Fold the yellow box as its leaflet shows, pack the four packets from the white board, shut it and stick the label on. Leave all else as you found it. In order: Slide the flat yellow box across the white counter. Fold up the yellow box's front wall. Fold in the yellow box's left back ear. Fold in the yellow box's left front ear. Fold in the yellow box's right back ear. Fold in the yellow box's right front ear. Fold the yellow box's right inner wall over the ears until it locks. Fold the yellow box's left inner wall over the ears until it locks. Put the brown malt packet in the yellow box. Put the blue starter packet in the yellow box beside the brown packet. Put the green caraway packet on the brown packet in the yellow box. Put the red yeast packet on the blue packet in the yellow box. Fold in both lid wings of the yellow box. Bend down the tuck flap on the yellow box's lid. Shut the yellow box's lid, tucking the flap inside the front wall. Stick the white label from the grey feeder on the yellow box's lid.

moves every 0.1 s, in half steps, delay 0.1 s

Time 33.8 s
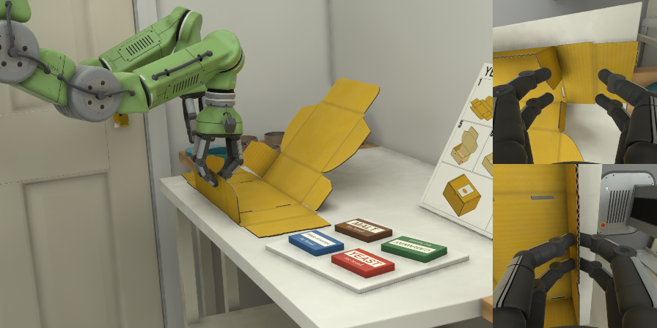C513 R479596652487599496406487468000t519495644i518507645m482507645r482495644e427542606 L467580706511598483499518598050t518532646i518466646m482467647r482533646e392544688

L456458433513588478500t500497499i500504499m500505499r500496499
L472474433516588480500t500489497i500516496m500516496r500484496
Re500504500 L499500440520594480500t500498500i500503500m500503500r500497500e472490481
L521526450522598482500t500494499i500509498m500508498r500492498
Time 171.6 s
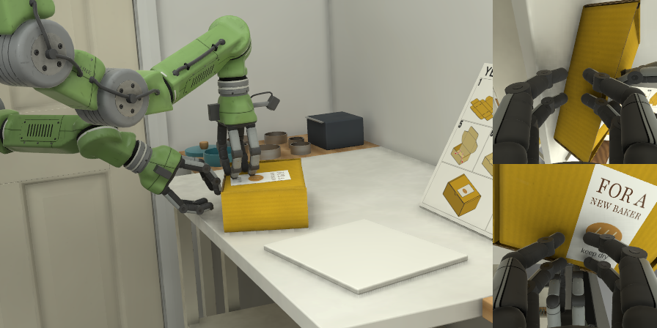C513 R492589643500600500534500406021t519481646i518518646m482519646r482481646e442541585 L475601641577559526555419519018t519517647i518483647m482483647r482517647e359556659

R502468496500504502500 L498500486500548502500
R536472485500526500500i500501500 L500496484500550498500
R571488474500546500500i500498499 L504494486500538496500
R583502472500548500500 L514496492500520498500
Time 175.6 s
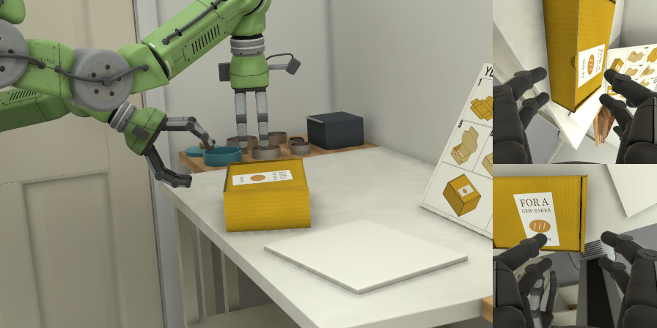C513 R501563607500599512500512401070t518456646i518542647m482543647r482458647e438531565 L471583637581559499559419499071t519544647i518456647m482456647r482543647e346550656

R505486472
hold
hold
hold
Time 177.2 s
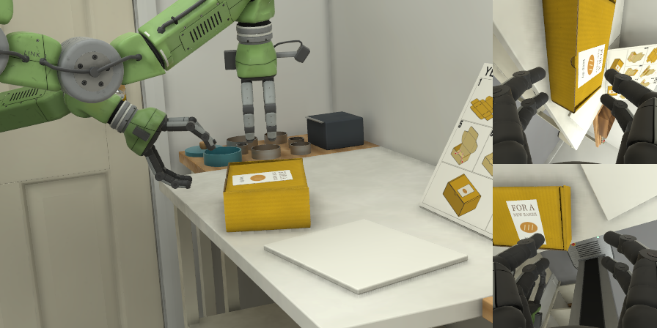C513 R503560601500599514500514401072t518455646i518544647m482544647r482456647e437527564 L471583637581559499559419499072t519544647i518456647m482456647r482544647e346551656

done
